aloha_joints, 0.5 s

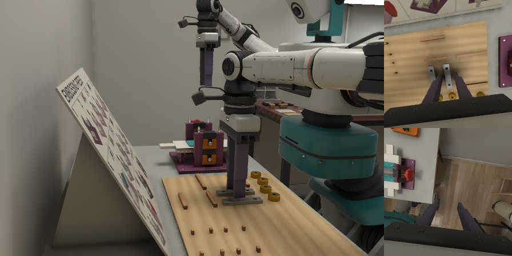R joints 152 70 -118 118 -57 108 -132, 313 -325 993, 0 0 -100, 1 -100 0, 60. L joints 106 57 -100 125 -81 88 -112, 363 222 822, 0 0 -100, 1 -100 0, 38. Torso joints 219. Base. Camera 602 976 1122, -18 -96 -21, -98 18 2
[1.842, 0.998, -1.747, 2.188, -1.419, 1.529, -1.957, 0.29, 2.659, 1.219, -2.060, 2.068, -0.995, 1.887, -2.299, 0.47, 0.219, 0.000, 0.000, 0.000]

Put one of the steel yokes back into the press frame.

[1.844, 0.998, -1.746, 2.187, -1.417, 1.531, -1.957, 0.00, 2.659, 1.219, -2.060, 2.068, -0.995, 1.887, -2.299, 0.47, 0.219, 0.000, 0.000, 0.000]
